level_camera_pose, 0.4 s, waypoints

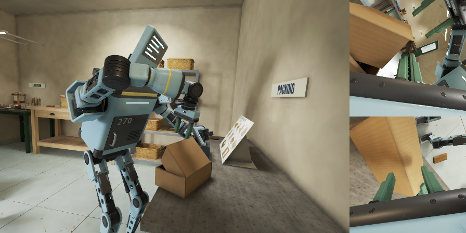R 43 169 757, -15 98 16, -75 -22 63, 55. L 72 230 853, -59 0 -81, -48 -81 35, 2. Base. Camera 391, 1 12 99, 100 -5 0
R511542439485598516425478563055 L518557463441500419452419535002 B500500500

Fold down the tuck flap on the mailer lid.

R513550446481597515422476558055 L518557463441500419452420535000
